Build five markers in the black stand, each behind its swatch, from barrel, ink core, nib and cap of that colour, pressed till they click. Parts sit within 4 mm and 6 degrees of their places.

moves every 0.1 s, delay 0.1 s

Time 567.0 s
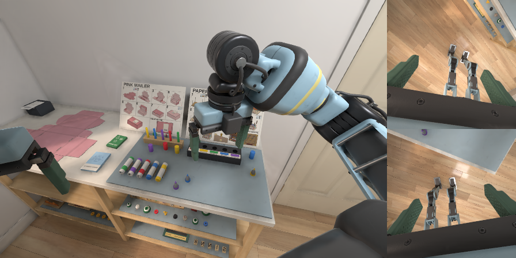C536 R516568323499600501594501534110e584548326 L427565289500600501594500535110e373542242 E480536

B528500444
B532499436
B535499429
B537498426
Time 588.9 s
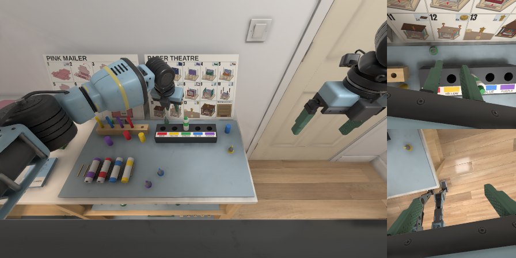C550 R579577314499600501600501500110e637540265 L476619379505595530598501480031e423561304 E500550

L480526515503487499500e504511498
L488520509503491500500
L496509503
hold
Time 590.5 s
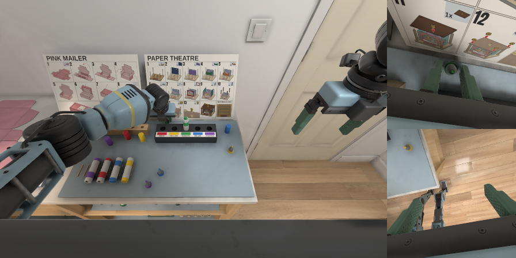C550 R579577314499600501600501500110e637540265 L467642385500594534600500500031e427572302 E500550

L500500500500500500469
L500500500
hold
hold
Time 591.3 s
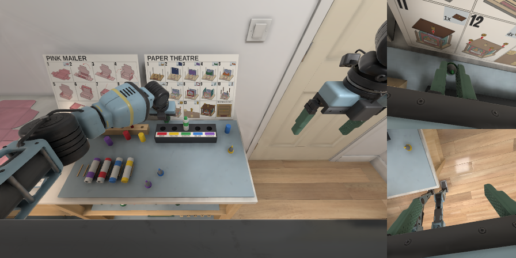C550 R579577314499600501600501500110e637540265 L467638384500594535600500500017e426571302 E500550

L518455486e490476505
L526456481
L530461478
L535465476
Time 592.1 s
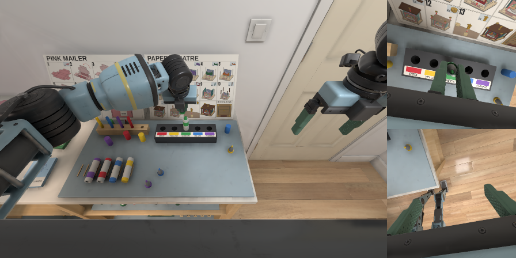C550 R579577314499600501600501500110e637540266 L490610369500594535600500500017e426558306 E500550

hold
hold
hold
L499503501
L499506501
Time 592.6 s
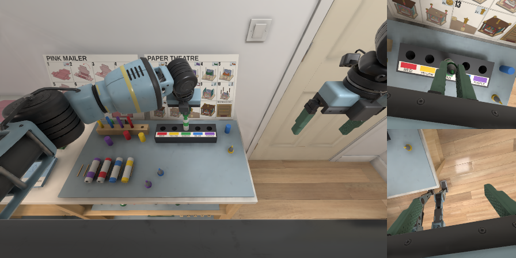C550 R579577314499600501600501500110e637540265 L492611367500594535600500500017e428559306 E500550

L499509501e500501500
L499510500
L500511500
L500514501
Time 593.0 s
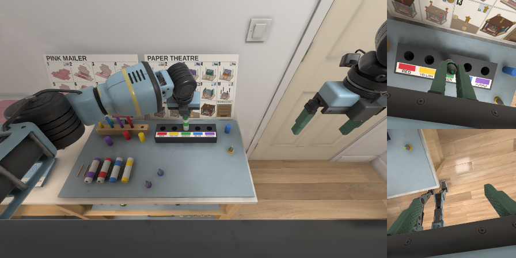C550 R579577314499600501600501500110e637540265 L492615367500594534600500500017e427559306 E500550

L500514502
L499516501
L499517501
L499514501
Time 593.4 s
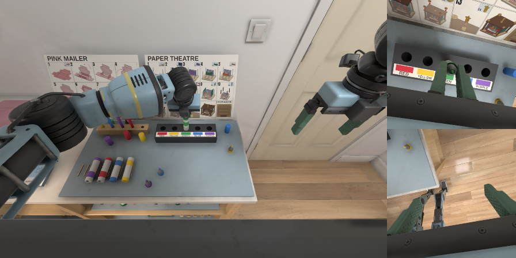C550 R579577315499600502600501500110e637541266 L492617369500593536600500500017e428561306 E500550

L498505499
L498495498
L499493499
hold
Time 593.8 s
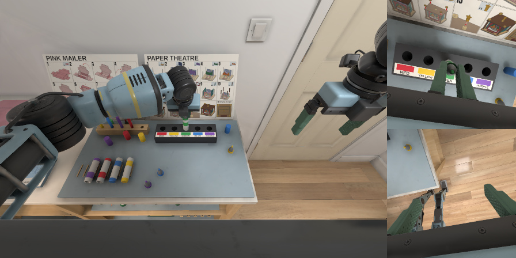C550 R579577314499600501600501500110e637540265 L492616367500594535600500500017e427561305 E500550

L500498499
hold
hold
L500503500499500500500
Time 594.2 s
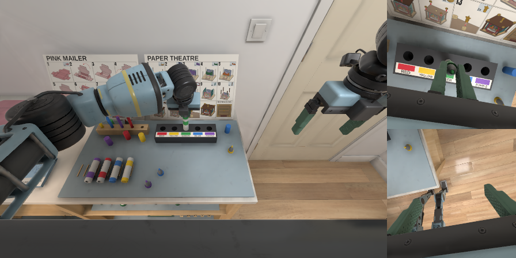C550 R579577314499600501600501500110e637540265 L492615367500594535600500500017e428560306 E500550

L500506500499500500514
hold
L500502499500500500500
hold
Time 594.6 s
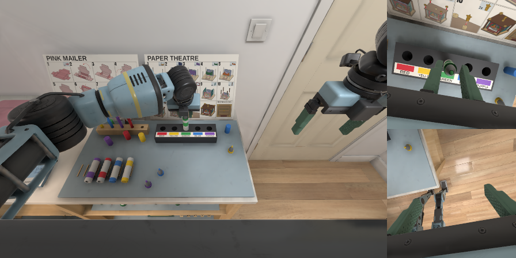C550 R579577314499600501600501500110e637540265 L492616367500594534600500500031e428561305 E500550

L499498500
L500484500
L499468499500501500500e496481503
L492459496502507503500e486475502
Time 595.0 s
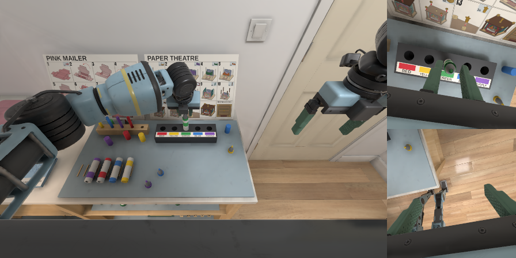C550 R579577314499600501600501500110e637540265 L492612367500594534600500500031e427560305 E500550

L482459491504514506500e474476498
L469471484505517507500
L460485479505517507500
L455501475505517508500
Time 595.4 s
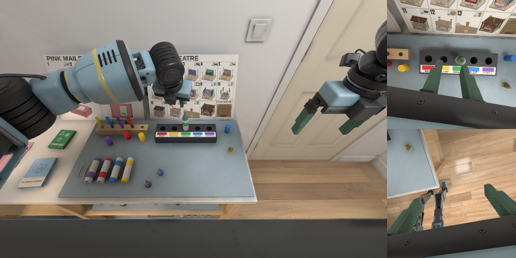C550 R579577314499600501600501500110e637540265 L482597362500592540598509480031e417551305 E500550

L455507475505517508500
L456512475505517508500e452500475
L457514476505517509500e455499473
L458515477505516509500e459501471
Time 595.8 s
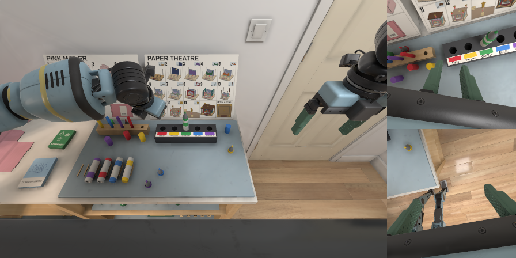C550 R579577314499600501600501500110e637540265 L463600351500588548588523458031e395551296 E500550

L462516479504517510500e464502471
L476510487502528517500e479495482
L492504496501540524500e494489495
L500500501500546528500e501485502
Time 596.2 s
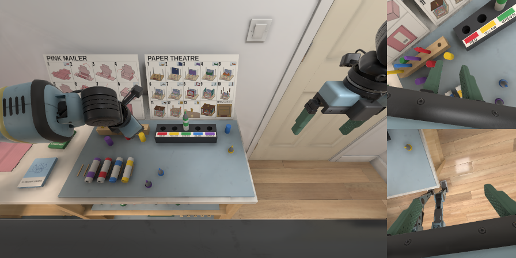C550 R579577314499600501600501500110e637541266 L450605344500585552560541432031e381550285 E500550

L501501501500548529500
L500500500500547528500
L499500500500547528500
L500500500500547529500e503483503
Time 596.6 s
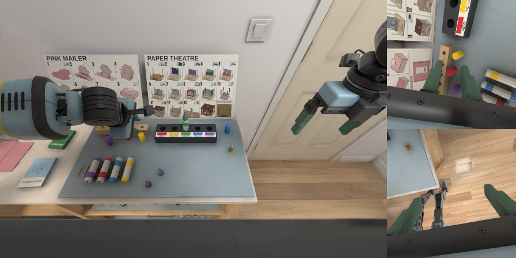C550 R579577314499600501600501500110e637540265 L450605344500586552483551416031e381545285 E500550

L498502498501545527500
L484508491502535521500
L468516482504522514500
L459520477505516511500
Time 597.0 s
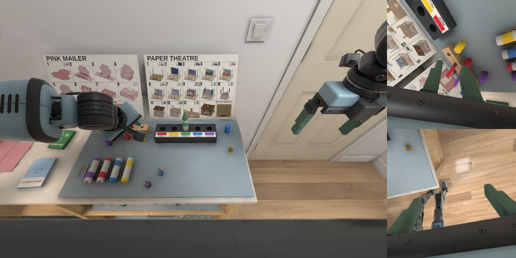C550 R579577314499600501600501500110e637540265 L445608342500585553425535444031e379540284 E500550

L458521477505516510500e469508461
L459522478505516510500e472508459
L461523478506515511500e474510457
L461524477506515511500e477514453
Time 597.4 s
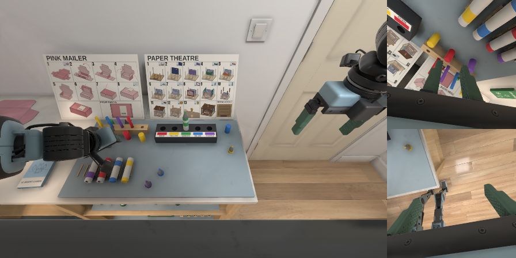C550 R579577314499600501600501500110e637540265 L428617332500580560410526466031e366543267 E500550

L461524478505514511500e480515452
L461526478505514512500e484513453
L462526479506514512500e488508457
L467523482505512511500e492504466
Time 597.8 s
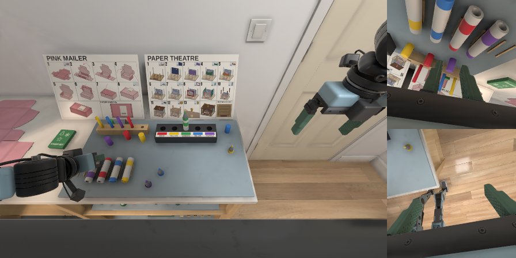C550 R579577314499600501600501500110e637541266 L411628323500575566401511488031e358549248 E500550

L475521486503509509500
L486512493502505505500
L495505498501502502500
hold
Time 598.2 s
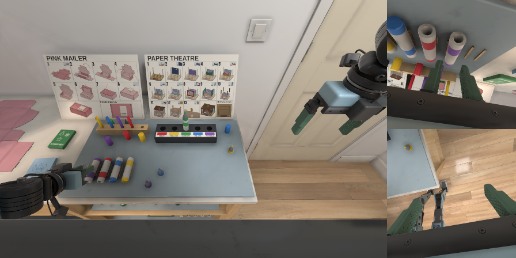C550 R579577314499600501600501500110e637540265 L402635318500572569400500500031e356550237 E500550

hold
L501504500
L502508500500499500500
L502513500
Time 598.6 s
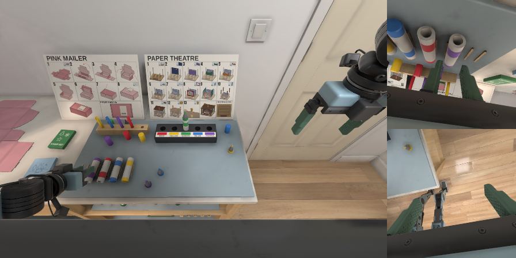C550 R579577314499600501600501500110e637540265 L402636317500572569400500500031e356551238 E500550

L501516501
L500513500
L500509500
hold
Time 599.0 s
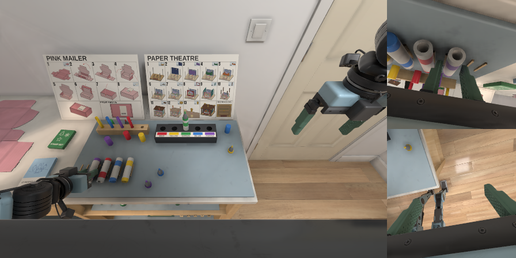C550 R579577314499600501600501500110e637540265 L403642317499572569400500499031e357553242 E500550

L500501500
hold
L500500500500500500469
hold
hold
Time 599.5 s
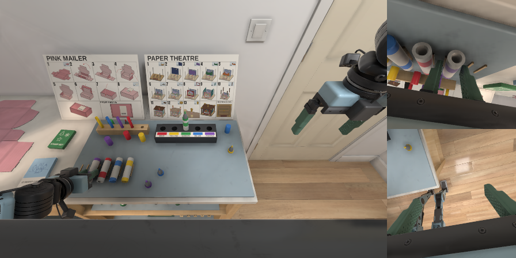C550 R579577314499600501600501500110e637540265 L403642318499572569400500499027e357553243 E500550

hold
L500492500
L500479500
L500466500500499498500
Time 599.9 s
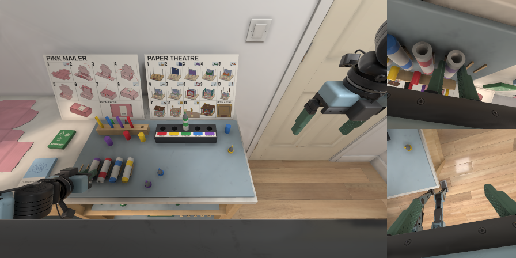C550 R579577314499600501600501500110e637540265 L403641318499572569400500499023e357553242 E500550

L501457500500498496500
L504454502500496493500
L510455505500492490500
L517459507499490487500
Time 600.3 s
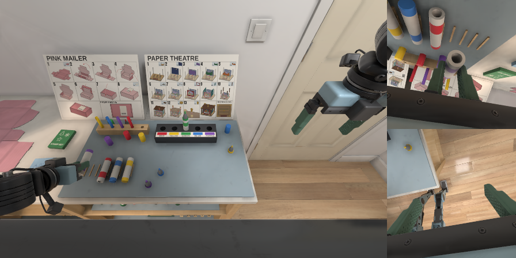C550 R579577314499600501600501500110e637540266 L403624318501572569400506496023e355548231 E500550

L523462510499490486500
L528466512499490486500
L532471514499490486500
L535476515498491487500
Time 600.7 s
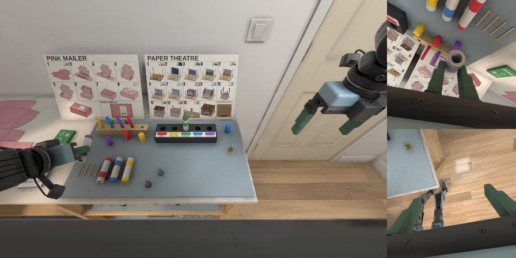C550 R579577314499600501600501500110e637540265 L413608322505572569405525481023e355547234 E500550

L537479516498491487500
L528486513498484482500
L514493507496472472500
L503498501495463465500
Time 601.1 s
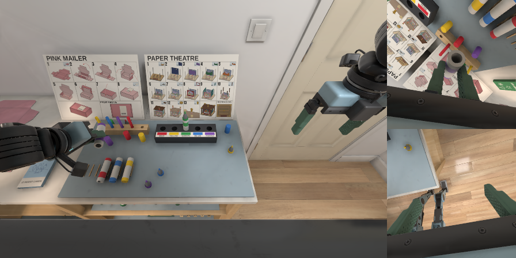C550 R579577314499600501600501500110e637540265 L427599328510572568418545464023e358546248 E500550

L499500499494460463500
L509497504495466468500e503499511
L528491512496478476500
L542488518497486482500
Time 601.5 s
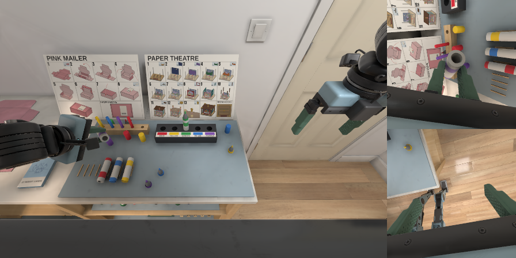C550 R579577314499600501600501500110e637540266 L429598329510572568477569431023e359547251 E500550

L548489520496488484500
L549491521497489485500
L548493520497489485500
L548495520496489484500e533505541
